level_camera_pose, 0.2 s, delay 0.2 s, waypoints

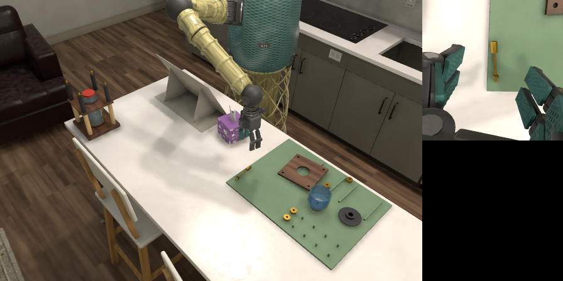R 173 1069 1169, 3 100 -4, 47 -5 -88, 76. Base. Camera 1250, 0 67 74, 100 -1 0
R543767542503600496547495412076 B500500500

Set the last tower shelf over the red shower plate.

R571775543505600496567494426076
